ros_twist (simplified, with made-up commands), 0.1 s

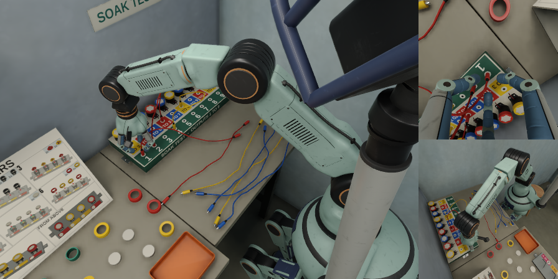R 554 207 90, 1 0 -100, 96 27 1, 36, tips 0 -25 146, 23 13 147, -23 13 146. Base. Camera -1 489 781, 43 -49 -76, -77 -64 -3

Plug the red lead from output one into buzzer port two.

twist: {linear: {x: 0.000, y: 0.000, z: 0.000}, angular: {x: 0.00, y: 0.00, z: 0.00}}
gripper: {position: 0.036}
thumb: {thumb_x: 0.000, thumb_y: 0.000, thumb_z: 0.000}
index: {index_x: 0.000, index_y: 0.000, index_z: 0.000}
middle: {middle_x: 0.000, middle_y: 0.000, middle_z: 0.000}
cmd_vel: {linear: {x: 0.000, y: 0.000}, angular: {z: 0.00}}
